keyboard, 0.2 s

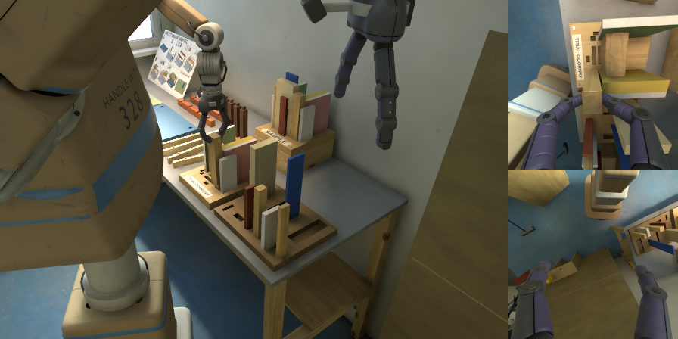R 138 203 455, 0 100 0, -15 0 99, 126, tips 0 -74 146, 0 74 147. L -117 577 1067, 1 100 -2, 80 0 60, 21, tips 0 18 145, 0 -20 146. Base. Camera 779, 1 55 84, 100 -1 0

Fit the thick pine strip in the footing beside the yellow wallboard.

R> d1 L> d1 f1 x15
